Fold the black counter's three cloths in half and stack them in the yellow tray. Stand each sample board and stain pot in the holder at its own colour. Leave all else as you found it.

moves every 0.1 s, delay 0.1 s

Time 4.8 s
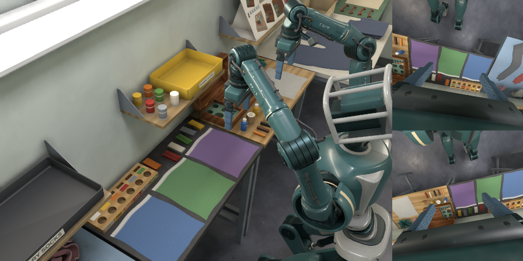C540 R580671532500600500448500414110e645652542 L534680476500600501448501414110e565656414

hold
B505501500
B517504500
B532508500
B544511500
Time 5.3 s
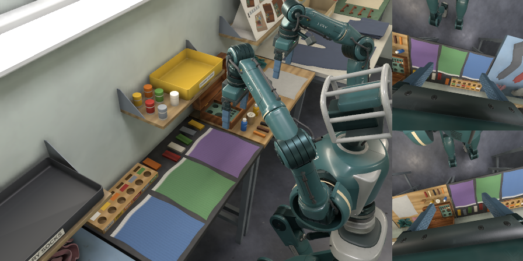C540 R576671533499600500448499414110e643652543 L531680477499600501448500414110e563656415

B550513500
B548512500
B540510500
B526507500
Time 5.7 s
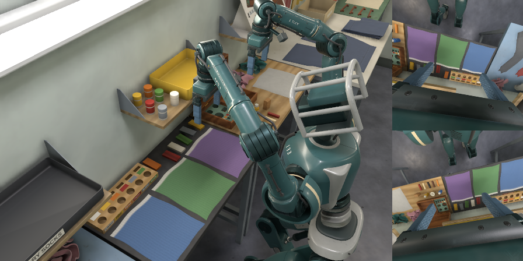C540 R554671540500600500448500414110e623652549 L509680484500600501448501414110e542656421

hold
hold
hold
hold
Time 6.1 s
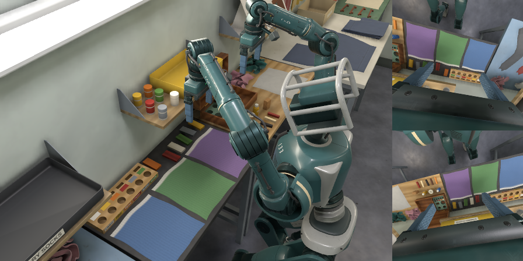C540 R551671540500600500448500414110e616652551 L505680485500600501448501414110e536656423

hold
hold
hold
R501507504500503500500e503502508 L502506504500504500500e494503498
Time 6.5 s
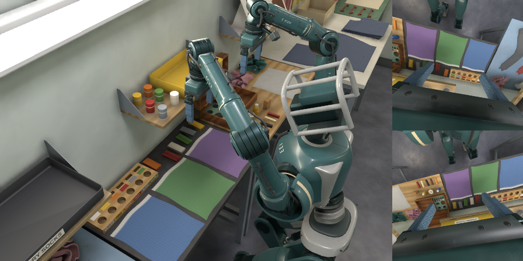C540 R551671541500600500448500414110e616652551 L505680485500600501448501414110e536656423

R502514509500507500493e506504516 L504513508500507500493e487507497
R503521513500511500500e508507523 L506520512500511500500e481510497
R503526515500514500495e509509528 L507523514500514500490e477513499
R503528516500515500500e508512530 L508525515500515500500e476515502
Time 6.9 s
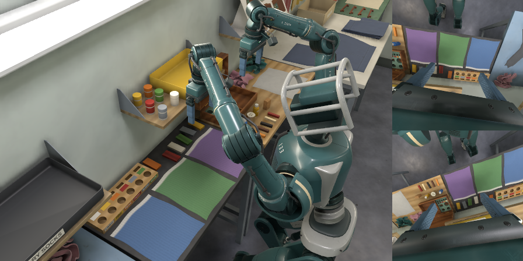C540 R552678545500600500438500422100e619654557 L507687489500600501438500422099e531659422

R503528516500515500495e506513529 L508526516500515500496e480513504
R502528515500515500500e505515529 L508526516500515500500e486509505
R502528515500515500496e504515527 L507525516500515500495e490506507
R502529514500515500500e504515523 L507526516500515500500e492506508
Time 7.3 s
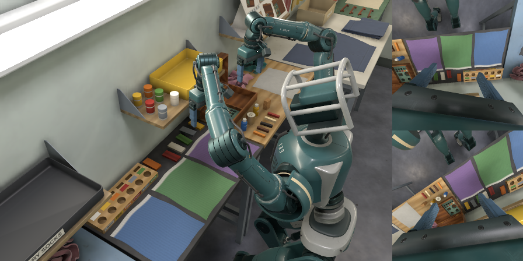C540 R553690552500600500422500438091e621660570 L511698495499600500422500438091e523664424

R502529514500515500496e504515521 L507526516500515500496e492506509
R501528513500515500500 L507525515500515499500e491506509
R500528512500515500495e504511515 L507526515500515499496e491506510
R500529512500515500500e502514516 L506526515500515500500e492507511
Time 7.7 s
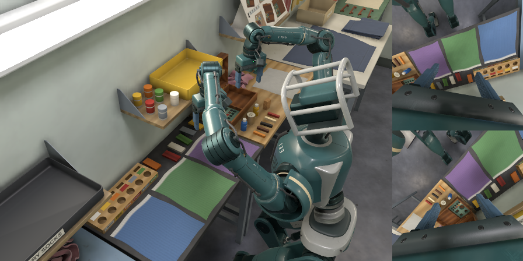C540 R553703558500600500409500458082e623666578 L513709502500600500410500457082e519667428

R499529512500514500496e500517518 L506526516500515500495e492507513
R498529511500515500500 L507526516500515500500
R498529509500515500496 L506525516500515500496
R498528509500515500500e500513512 L506525516500515500500
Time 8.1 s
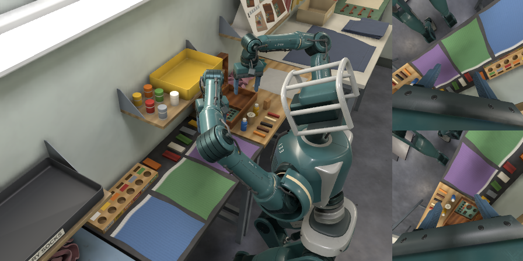C540 R553716562500600500402500479074e623672585 L516721509500600500402500479073e515670433

R498528510500515500495e498515514 L506524517501515500496
R497528511500515500500e499511510 L506524518501515500500
R497527510500515500496e500508506 L505524518500515500495
R496527509500514500500e498510507 L505525518500515500500
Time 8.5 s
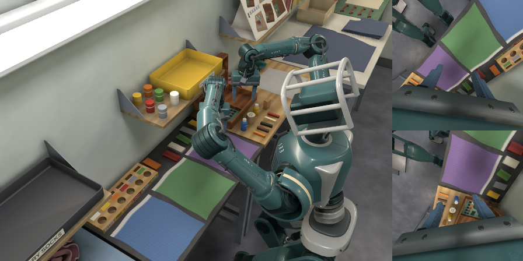C540 R552728567500600500400500502065e623677590 L519731517500600500400500502065e512674441

R496528510500514500495e496515511 L505524518500515500496
R496529509500515500500 L504525518500515500500
R496529508500515501496 L504526517500514500495
R496530508500515501500 L503526516501514499500e496512518
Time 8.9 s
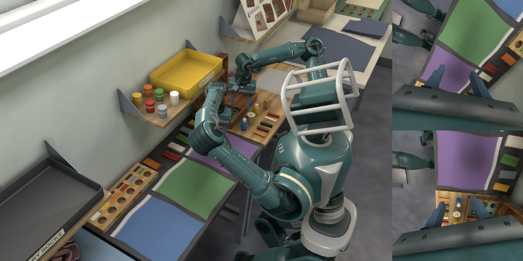C540 R550741571500600500403500525056e621682594 L520743525500600499403500525056e509679450

R496531507500515500496e494516510 L503527515501515500496
R496532506500515500500e492518510 L502529513500515500500
R496534505500514500500e492514507 L502532512500514500500
R496536503501510500500e491518508 L501534511500510500500
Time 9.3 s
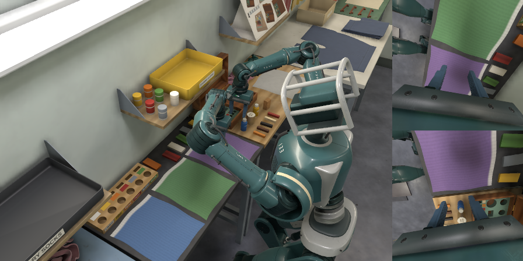C540 R548755574500600500411500546051e619688597 L521755531500600500411500546051e508685458

R496538502500505500500e490521509 L501537509500505500500
R496541503 L500540508
R497541502e491520507 L500541507
R497534501e493522507 L500534505501500500500
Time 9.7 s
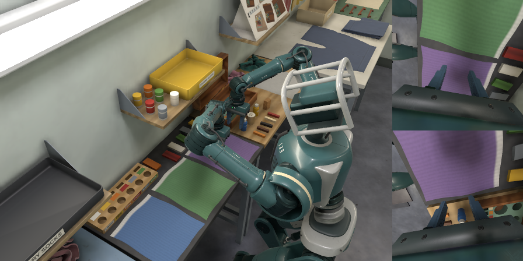C540 R546772575501600499415501552051e614696601 L522772535500600499414500552051e506693465

R498523501 L500524503
R499512501 L500512501
hold
L500500500
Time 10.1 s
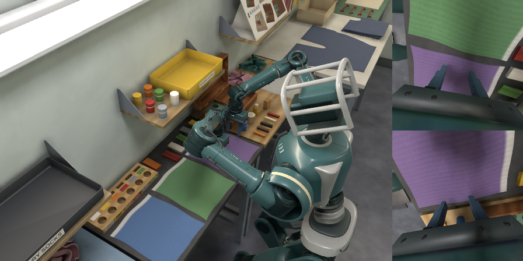C540 R545781575500600499415501552051e612703603 L522781536500600500414500552051e505699468

hold
R500500500 L500501500
R500504500 L500504500
R500510500 L499509501
R499516500 L499515502
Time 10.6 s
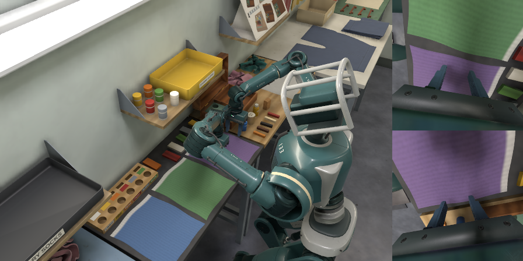C540 R545782575500600500415500552051e612703603 L522782536500600500414500552051e505699468

R498518499 L499519502
R498515500 L499516502e501506506
R499511500 L499511501
hold
